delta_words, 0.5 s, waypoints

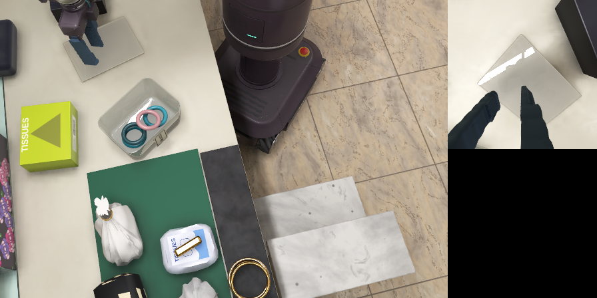R -378 1109 726, 2 100 -1, 13 1 99, 45. Camera 1876, -1 94 35, 100 1 0

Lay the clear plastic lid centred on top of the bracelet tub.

R left 7 down 7 away 6 tipaway 1 ccw 1 tipleft 1
